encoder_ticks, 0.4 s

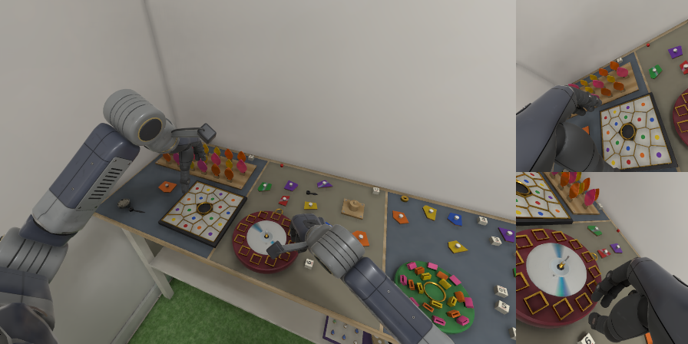R joints 35 33 -77 107 8 -77 38, 475 -50 875, 12 4 -99, 96 24 13, 13, tips 15 33 125, 23 61 126, 6 61 125, -10 40 66, -21 39 60. L joints 46 68 -55 101 47 -97 33, 528 222 1051, 0 0 -100, -100 0 0, 96, tips 15 12 123, 21 -106 124, 4 -106 125, -13 -107 122, -28 -104 102. Torso joints 569. Base. Camera 104 -1 1442, 74 11 -66, 14 -99 -1
2445,2423,1176,3270,2137,1173,2476,13,15,33,125,23,61,126,6,61,125,-10,40,66,-21,39,60,2573,2817,1426,3201,2586,946,2418,96,15,12,123,21,-106,124,4,-106,125,-13,-107,122,-28,-104,102,569,0,0,2048

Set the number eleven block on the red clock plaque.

2407,2489,1229,3229,2260,1119,2428,14,15,33,125,23,61,125,6,61,125,-10,40,66,-21,39,60,2574,2817,1427,3202,2586,945,2418,96,15,12,123,21,-106,124,4,-106,125,-13,-107,122,-28,-104,102,569,0,0,2048
